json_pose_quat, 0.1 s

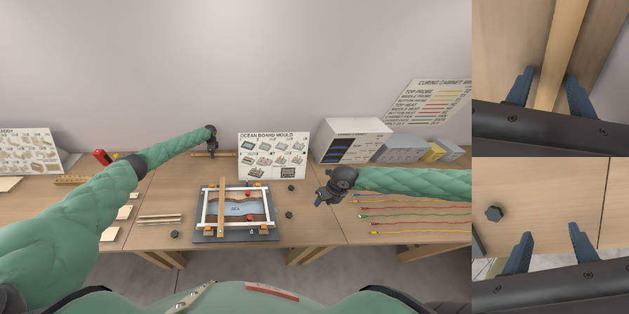R 501 -413 141, 0 0 -100, 16 -99 0, 50. L 950 161 15, 0 0 -100, 100 0 0, 45. Base. Head 0 46. Camera 146 -5 830, 69 0 -72, 0 -100 0
{"right": {"position": [0.501, -0.413, 0.141], "rotation": [0.000, -0.997, -0.078, -0.001], "gripper": 0.050}, "left": {"position": [0.950, 0.161, 0.015], "rotation": [0.001, -0.709, -0.705, -0.001], "gripper": 0.045}, "base": [0.000, 0.000, 0.000], "head": [-0.001, 0.799]}

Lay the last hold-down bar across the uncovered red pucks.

{"right": {"position": [0.501, -0.412, 0.141]}, "left": {"position": [0.950, 0.162, 0.015], "gripper": 0.005}, "head": [0.000, 0.796]}
